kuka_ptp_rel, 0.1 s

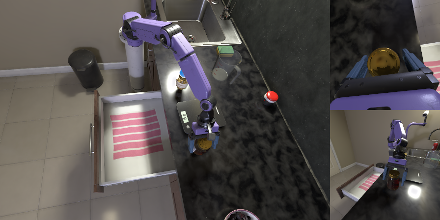R joints 45 -27 57 63 -25 33 -136, 656 -331 961, 38 -37 -85, -70 -72 0, 94. Camera 574 -612 1663, -19 42 -89, 81 57 9

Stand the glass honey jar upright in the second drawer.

GRIP(54.0)
